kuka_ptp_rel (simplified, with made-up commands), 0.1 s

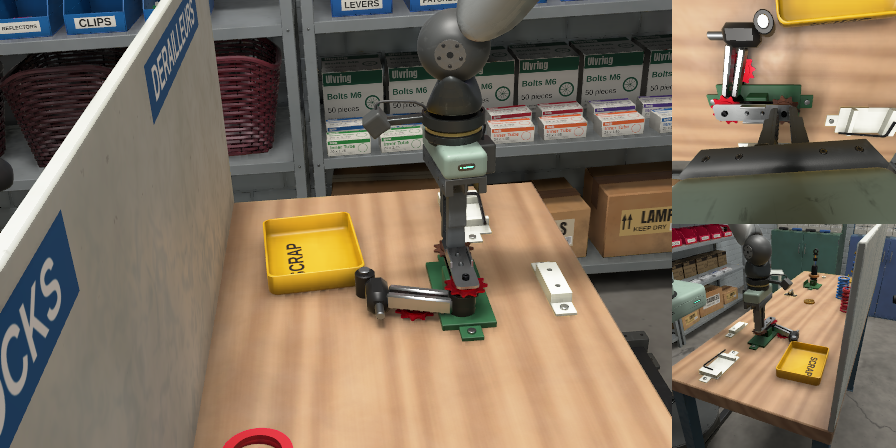R joints -6 31 -14 110 11 41 160, 521 -46 62, 0 0 -100, 9 -100 0, 14. Torso joints 495. Camera 662 825 529, 0 -89 -46, -100 4 -6

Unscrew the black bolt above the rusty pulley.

PTP_REL {A1 0.05, A2 0.01, A3 0.04, A4 -0.02, A5 -0.02, A6 0.01, A7 0.00}
